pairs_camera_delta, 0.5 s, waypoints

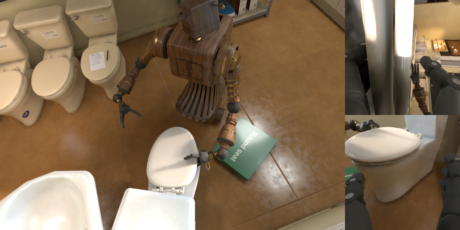R -315 37 1792, 55 73 -40, -83 51 -21, 126, tips 0 -75 145, 23 74 147, 0 74 147, -23 74 147. L 105 311 1592, -95 24 20, -30 -56 -77, 60, tips 0 39 145, 23 -39 147, 0 -38 147, -23 -37 147. Camera 2027, -12 -48 -87

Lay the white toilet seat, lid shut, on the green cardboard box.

R: position x=+0 y=-1 z=+0 rotation rx=-0.1 ry=+0.0 rz=+0.0 | L: position x=-11 y=-12 z=-22 rotation rx=-0.2 ry=+3.6 rz=-1.7 grip=-15 thumb thumb_x=+0 thumb_y=-6 thumb_z=+0 index index_x=+0 index_y=+0 index_z=+0 middle middle_x=+0 middle_y=+0 middle_z=+0 ring ring_x=+0 ring_y=+0 ring_z=+0
